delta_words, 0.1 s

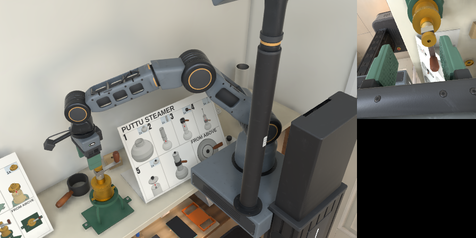R -288 744 804, 0 100 0, -61 1 79, 60. Base. Camera 1040, -1 60 80, 100 2 0

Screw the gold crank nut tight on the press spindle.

R left 6 up 23 near 22 tipaway 0 B500500500
